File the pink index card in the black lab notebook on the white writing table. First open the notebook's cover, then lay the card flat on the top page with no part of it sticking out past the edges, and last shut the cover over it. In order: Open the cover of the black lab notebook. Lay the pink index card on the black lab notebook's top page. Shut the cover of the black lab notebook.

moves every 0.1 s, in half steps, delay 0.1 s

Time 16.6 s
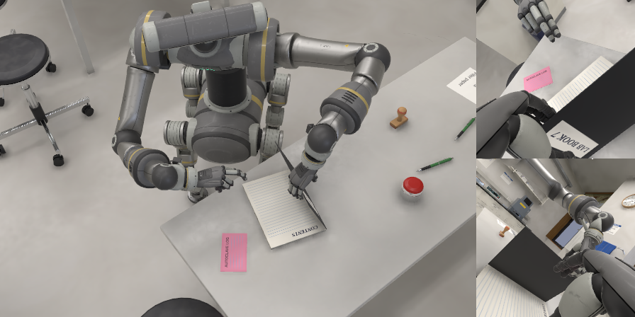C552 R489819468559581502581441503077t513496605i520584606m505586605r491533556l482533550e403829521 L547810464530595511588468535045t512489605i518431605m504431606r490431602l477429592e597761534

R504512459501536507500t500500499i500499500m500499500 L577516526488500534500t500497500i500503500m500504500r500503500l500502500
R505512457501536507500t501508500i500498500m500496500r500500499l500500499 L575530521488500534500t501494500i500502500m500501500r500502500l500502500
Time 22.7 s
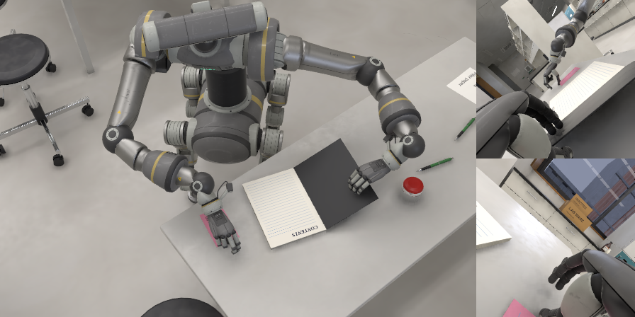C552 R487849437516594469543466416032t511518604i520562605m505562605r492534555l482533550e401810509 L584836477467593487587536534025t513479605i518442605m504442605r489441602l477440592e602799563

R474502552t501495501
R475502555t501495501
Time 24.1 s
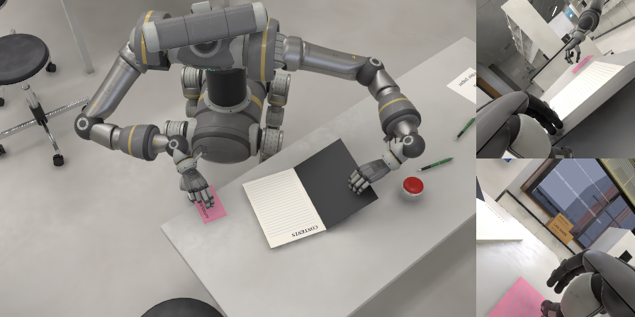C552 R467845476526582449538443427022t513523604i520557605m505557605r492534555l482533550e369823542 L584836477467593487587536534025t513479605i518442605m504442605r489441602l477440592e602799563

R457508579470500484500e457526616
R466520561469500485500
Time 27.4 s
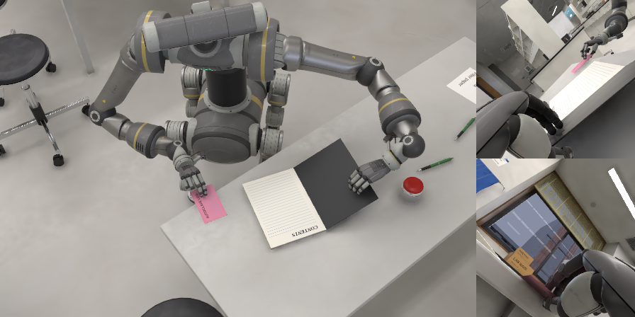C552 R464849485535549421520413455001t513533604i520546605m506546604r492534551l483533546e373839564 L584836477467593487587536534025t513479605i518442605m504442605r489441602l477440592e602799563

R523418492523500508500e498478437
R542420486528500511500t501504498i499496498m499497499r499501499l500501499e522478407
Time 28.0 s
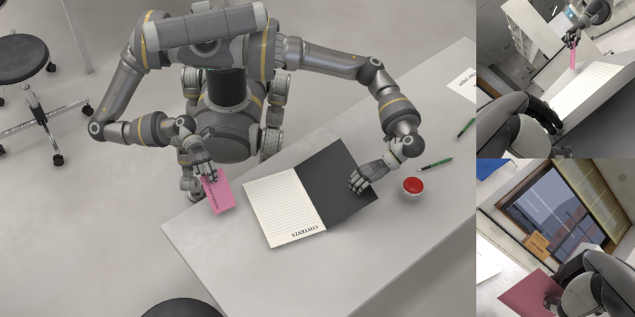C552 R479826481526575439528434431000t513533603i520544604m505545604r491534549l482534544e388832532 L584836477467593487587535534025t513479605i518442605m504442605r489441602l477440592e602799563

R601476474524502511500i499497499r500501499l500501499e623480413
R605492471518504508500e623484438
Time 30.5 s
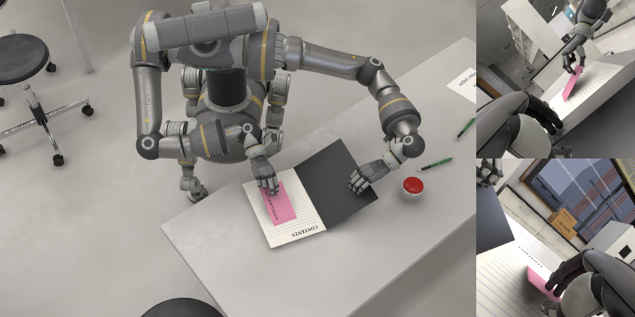C552 R519843479516588455529453417014t512526604i519552605m505553605r492535550l482535544e426824514 L584836477467593487587536534025t513479605i518442605m504442605r489441602l477440592e602799563

R495510513t500495500i500504500m500502500l501498503e495514509
R496502516t500494501i501504501m500504500l500499503
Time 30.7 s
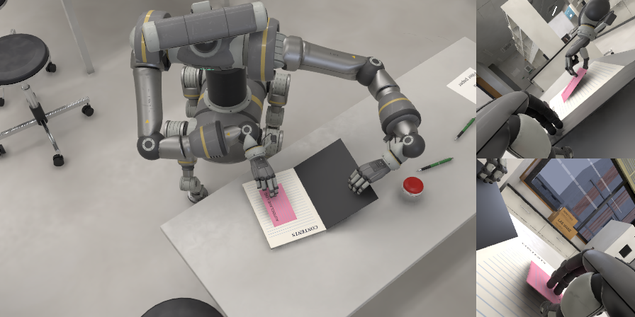C552 R519845479516588456529453417019t513524604i519556604m505555605r492535550l482535545e425826515 L584836477467593487587536534025t513479605i518442605m504442605r489441602l477440592e602799563

R496502516m500503500r500500502
R495500513t500494500i501505500m500507500
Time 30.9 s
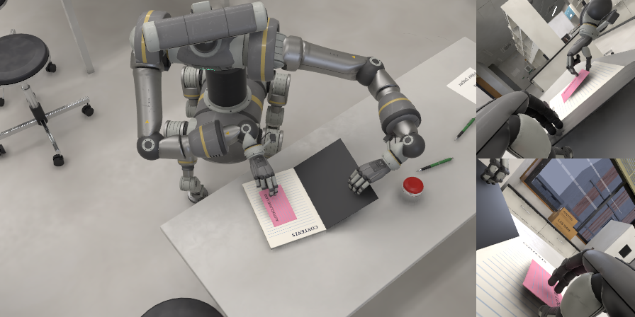C552 R518845482516588455529453417027t513519604i520559605m505558605r492535552l482533547e425827515 L584836477467593487587536534025t513479605i518442605m504442605r489441602l477440592e602799563

R494498515t500499500i500501500m500502500l500500501 L500498500
R495496518t500496500i500504500m500504500r500500502l501500501 L504488497499504497500
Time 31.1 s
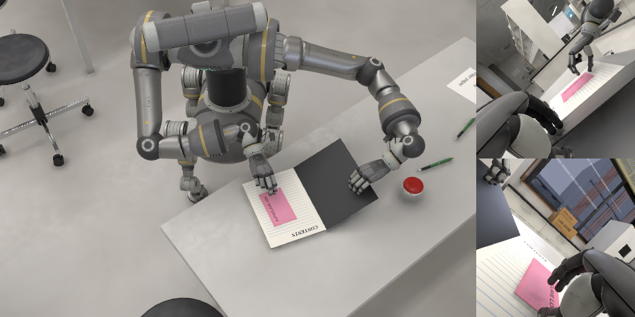C552 R518845483516588456529453417033t513516604i520561605m505561605r492535553l481534548e424827516 L584836477467593487587536534025t513479605i518442605m504442605r489441602l477440592e602799563

R492494523t500498500i500502500 L504476493502506492500
R489482533t500495500i500505500m500505500l501500501 L491462488505504487500
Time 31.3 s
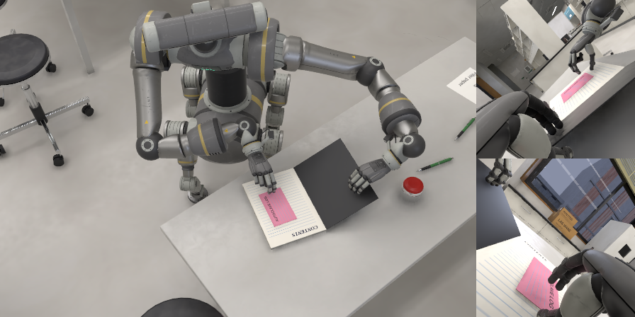C552 R517845485516588456529453417035t513515604i520562605m505562605r492535554l482534548e424828516 L584834477468594488588534532024t513479605i518442605m504442605r489441602l477440592e602798561

R485470540504500500500t500499500i500501500m500501500r500499501e497496496 L473450487506502481500
R484448546516500504500t500496500i500504500m500504500e510486490 L459444487508502477500
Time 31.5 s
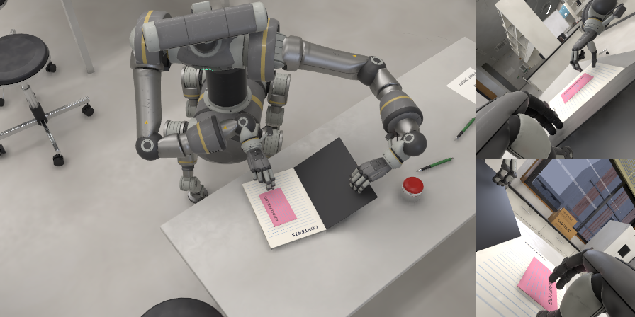C552 R516842489516588456529453417040t512513604i520565605m505565605r492535554l482534549e423828516 L583829475473596490590528532024t513479605i518442605m504442605r489441602l477440592e603795560

R484432546526500510500t500498500i500502500m500501500l500499501e523476483 L451446485509500475500
R487432541528500511500t500495500i500505500m500505500e526460473 L450452484509500475500
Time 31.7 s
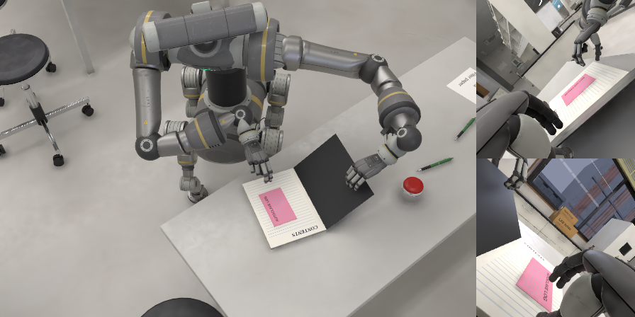C552 R514836494514592463530460413042t512512604i520566605m505566605r492534555l482533549e426825514 L578823474482598494593519532024t513479605i518442605m504442605r489441602l477440592e603791558

R489446533523500508500t500493500i500507500m500507500e521448466 L454462484507500479500
R495470518513500505500t500492500i500508500m500509500e513462477 L472480489505500487500
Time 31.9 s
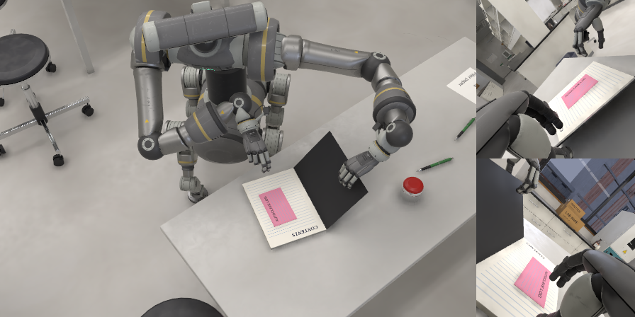C552 R512829499510595472531470410046t512510604i520568605m505568605r492534555l482533550e428820511 L573819472491600497594509533024t513479605i518442605m504442605r489441602l477440592e604786554

Ri500506500 L489494496
hold
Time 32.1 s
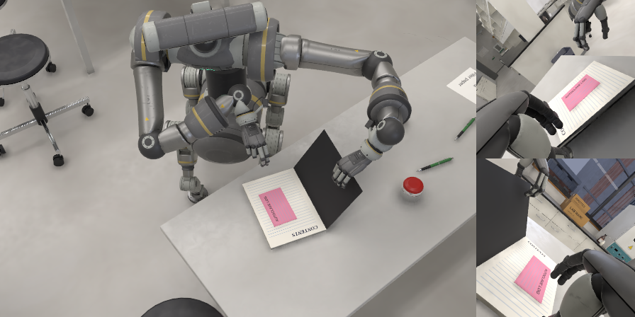C552 R512827500509597475532474409057t512505604i520574605m505574605r492534555l482533550e428818510 L571817471495600498594505533024t513479605i518442605m504442605r489441602l477440592e604785553

L500500500
R496500503t500499500i500501500m500501500 L496498498498500499500
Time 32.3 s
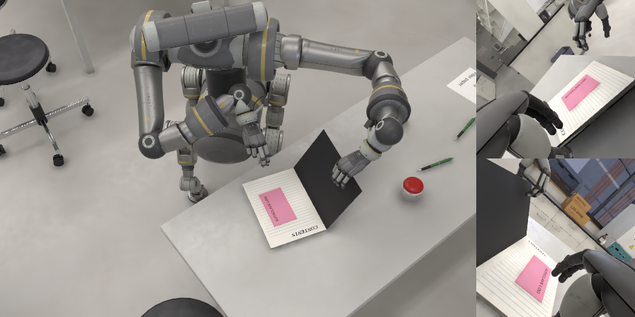C552 R512827500509597476532474409061t512503604i520575605m505576605r492534555l482533550e428818510 L571817471495600498594505533024t513479605i518442605m504442605r489441602l477440592e604785553

R484500516502500501500t500497500i500503500m500503500e489490494 L477488492502500492500
R468500530505500503500t500499500i500502500m500501500e478476486 L454476484505500482500
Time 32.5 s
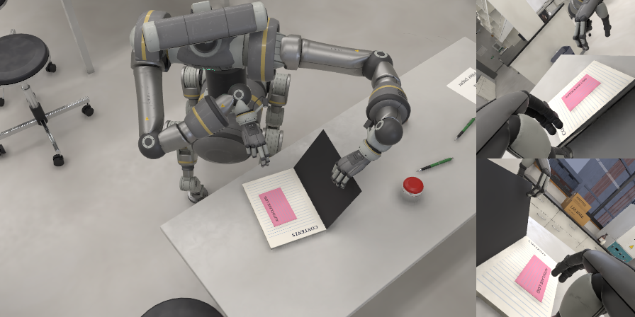C552 R510827502509597476532474409063t512502604i520576605m505577605r492534555l482533550e428817509 L569816471497600499594503533024t513479605i518442605m504442605r489441602l477440592e604783552

R454500543508500502500t500496500i500504500m500504500e470468484 L429474475508500477500
R447500551510500503500t500499500i500501500m500501500e470476488 L415478472509500475500
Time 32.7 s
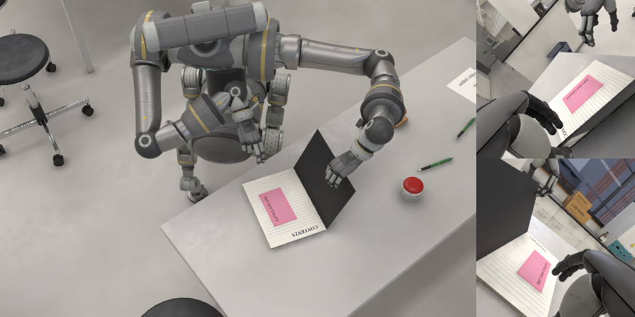C552 R505827506508597479532477408065t512501604i520578605m505578605r492534555l482533550e424814507 L562813468506600502594494533024t513479605i518442605m504442605r489441602l477440592e603776547

R443500553509500505500t500495500i500504500m500505500e473480492 L408486468508500473500
R446500553510500503500t500499500i500501500m500501500e474464486 L407498470508500473500t500501500i500498500m500498500r500499500l500499500
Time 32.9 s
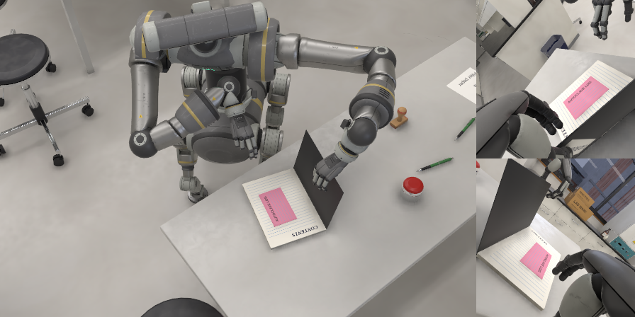C552 R501827511507598481532480408068t512499604i520579605m505579605r492534555l482533550e423813507 L555812466514599504593486533024t513479605i518442605m504442605r489441602l477440592e601772543

R455500544510500503500t500496500i500505500m500505500e478448481 L411510474509500475500t500502500i500497500m500497500r500498500l500497500
R465500531507502504500t500494499i500506499m500507500e485452482 L418520480508498477500t500501500i500498500m500498500r500499500l500499500
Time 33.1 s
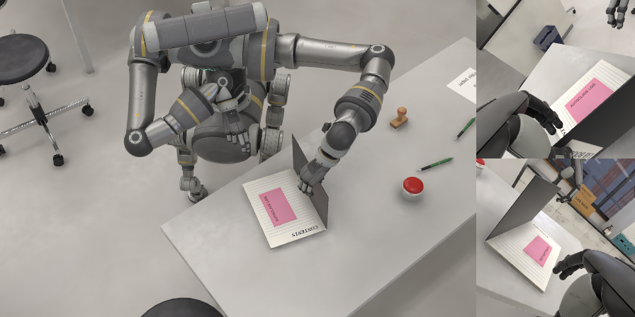C552 R494827517506599485533484407072t512497604i520582605m505581605r492534555l482533550e418806504 L543812462526596509591473532027t513480605i518441605m504441605r489441602l477439592e594758529

R481500517t501492499i500507499m500508500e493472492 L424530481507500479500t500504500i500496500m500496500r500496500l500496500
R494500506502500501500i500505499 L431540480505500482500t500501500i500499500m500499500r500499500l500499500
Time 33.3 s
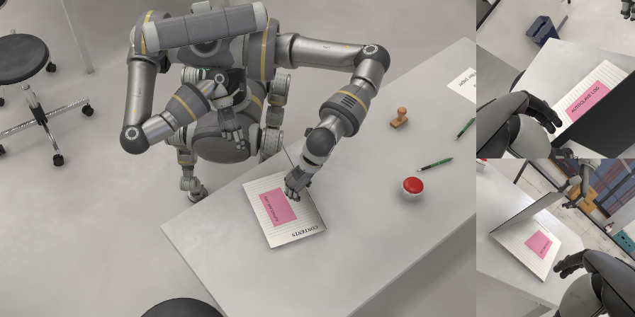C552 R492827520505599486532485406081t512492604i520587605m505587605r492534555l482533550e418803503 L535815460534593512588464531029t513481605i518440605m504440605r489440602l477438592e587752521

L443550480504500489500t500505500i500496500m500496500r500496500l500496500
L452558480501500494500t500501500i500499500m500499500r500499500l500499500
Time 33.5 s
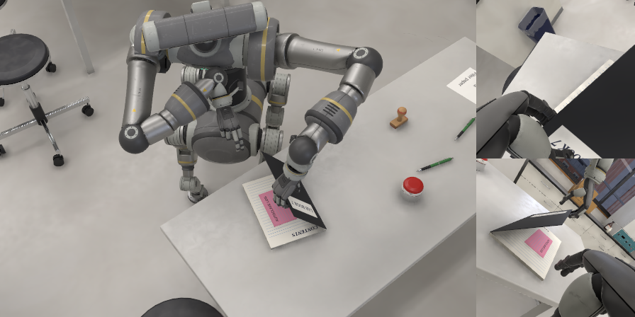C552 R491827520505599486532486406081t513489603i520589604m505589605r492534555l482533550e417803503 L529821458539591514586459530032t512483605i518438605m504438605r489438602l477436592e580749514

L460562485t500504500i500496500m500496500r500496500l500496500
L469564490t500506500i500494500m500494500r500494500l500494500
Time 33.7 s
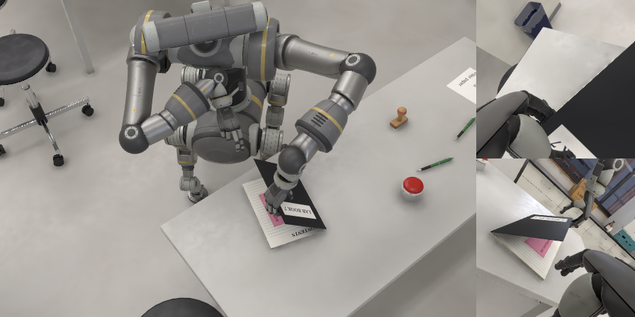C552 R492827520505599487532486406081t513489603i520589604m505589605r492534555l482533550e417803503 L525826456540591514586458530035t512484605i518437605m504437605r489437602l477435592e578749511

L475562491
R500500500 L479560493
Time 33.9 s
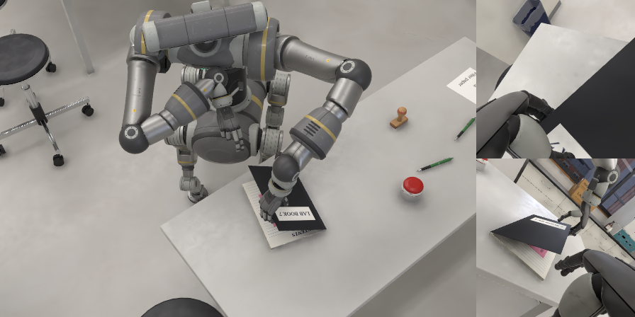C552 R492827520504599487532486406081t513489603i520589604m505589605r492534555l482533550e417803503 L521834455540591513586458530044t512488605i518432605m504432605r489432602l477430592e573752505

L482552495
L487542495500500500500
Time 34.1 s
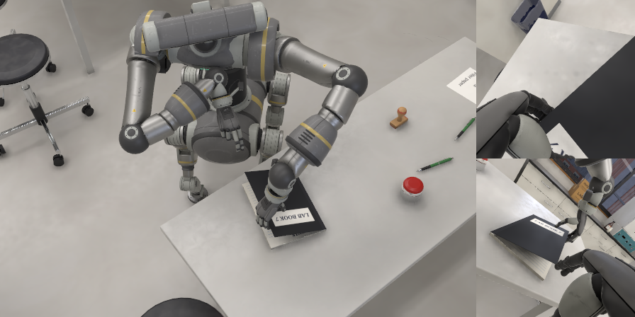C552 R491827520504599487532486406081t513489603i520589604m505589605r492534555l482533550e417803503 L519840454540591513586458530046t512490605i518431605m504431605r489431602l477429592e571754503

L487530495
L487522495
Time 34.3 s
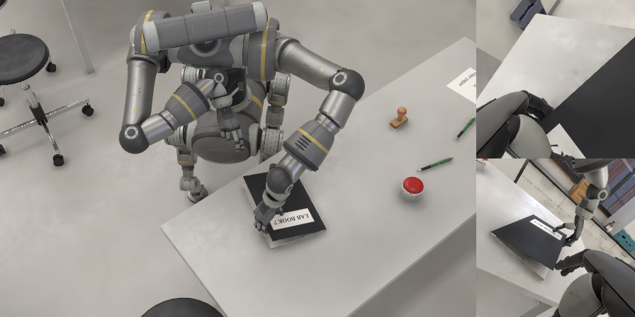C552 R492827520504599487532486406081t513489603i520589604m505589605r492534555l482533550e417803503 L518844454540591514586458530046t512490605i518431605m504431605r489431602l477429592e569756501

L489514496
L490508497
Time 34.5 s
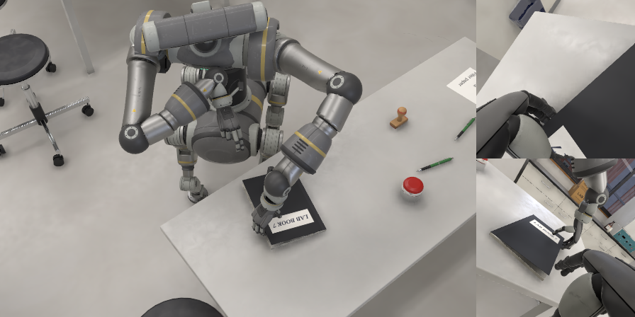C552 R492827520504599487532486406081t513489603i520589604m505589605r492534555l482533550e417803503 L516846453540591514586458530046t512490605i518431605m504431605r489431602l477429592e567757500

L490506497
L490506497
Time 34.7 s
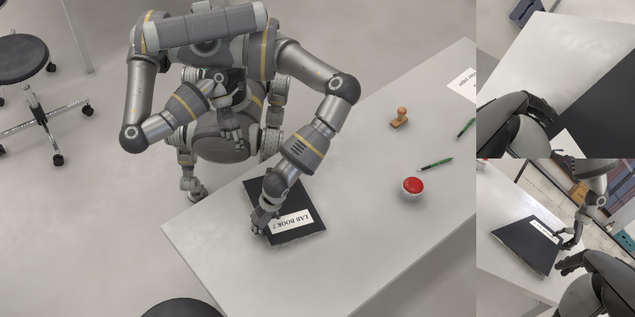C552 R492827520505599487532486406081t513489603i520589604m505589605r492534555l482533550e417803503 L515846453540591513586458530045t512490605i518433605m504432605r489431602l477429592e566757499

L489504496
L487496495
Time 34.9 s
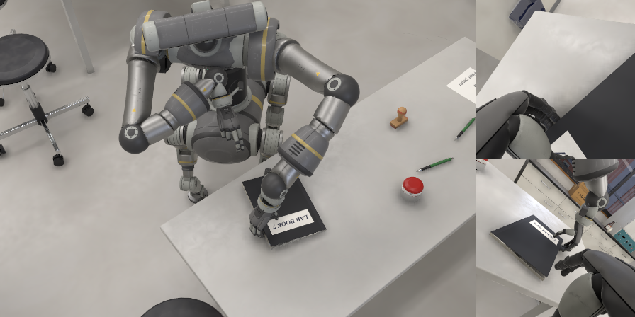C552 R492827520505599487532486406081t513489603i520589604m505589605r492534555l482533550e417803503 L514846453540591514586458530046t512490605i518431605m504432605r489431602l477429592e565757498

L489472496499500502500t500504500i500496500m500495500r500496500l500497500
L495448497497500505500t500501500i500499500m500499500r500499500l499500500
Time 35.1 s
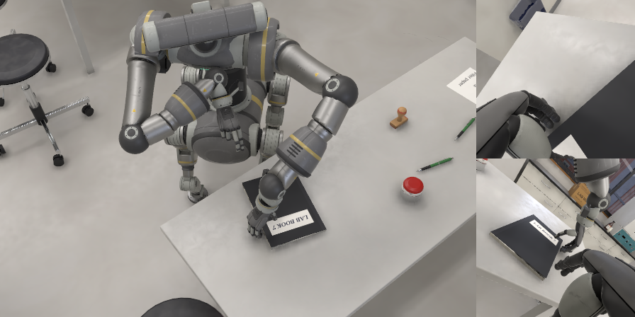C552 R491827520505599487532486406081t513489603i520589604m505589605r492534555l482533550e417803503 L513844452539591513586459530047t512490605i518430605m504430605r489430602l477428592e565756498

L510426503496500511500t500504500i500497500m500497500r500496500l500497500
L523414508495500518500t500501500i500499500m500499500r500499500l500499500
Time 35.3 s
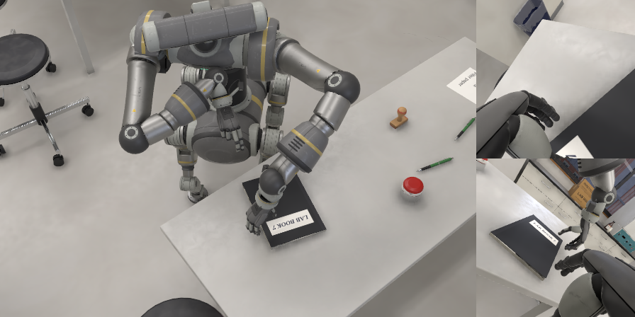C552 R491827520505599487532486406081t513489603i520589604m505589605r492534555l482533550e417803503 L513839452537592512587461531050t512492605i518429605m504429605r489429602l477428592e566755499

L530410512494500519500t500505500i500496500m500496500r500496500l500496499
L530414512494500519500t500502500i500498500m500498500r500499500l500499500
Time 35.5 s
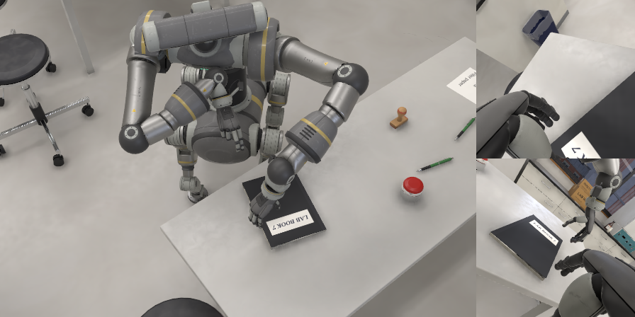C552 R492827520505599487532486406081t513489603i520589604m505589605r492534555l482533550e417803503 L516827453529595509590470532053t512493605i518428605m504428605r489427602l477425592e576752508

L525430509495500518500t500505500i500496500m500495500r500496500l500496499
L519448506496500511500t500507500i500493500m500493500r500493500l500494498
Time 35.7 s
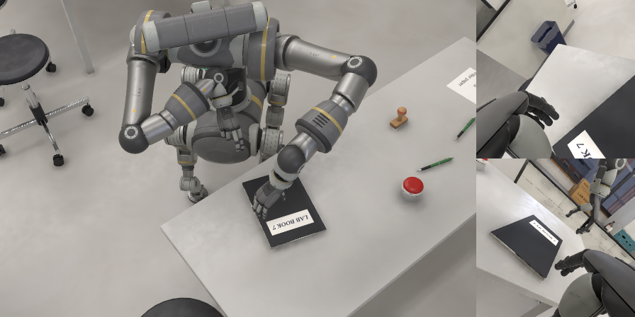C552 R491827520505599487532486406081t513489603i520589604m505589605r492534555l482533550e417803503 L519819454522597507592477533057t512495605i518426605m504426605r489426602l477424591e581752513

L510472503499500506500t500510500i500490500m500490500r500490500l500492497
Lt500511499i500489500m500489500r500489500l500493497
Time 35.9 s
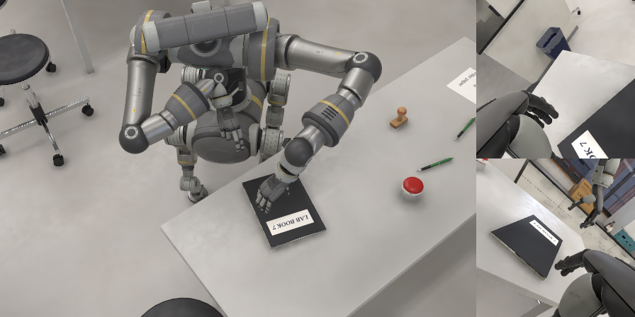C552 R492827520505599487532486406081t513489603i520589604m505589605r492534555l482533550e417803503 L520815455519598506592480533069t512501605i518420605m504420605r489420602l477419589e583752516

Lt501509498i500491499m500490500r500490500l499493496
hold
